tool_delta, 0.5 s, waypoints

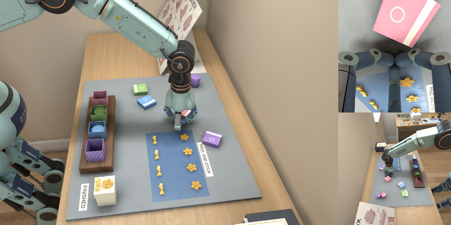R 40 659 694, 1 100 0, 78 -1 -63, 4, tips 0 -10 132, 9 5 133, -8 5 132. Base. Camera 673, 1 66 75, 100 -1 0

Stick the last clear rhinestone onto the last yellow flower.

R465545493500500500496t500513490i483490484m517491484 B500500500
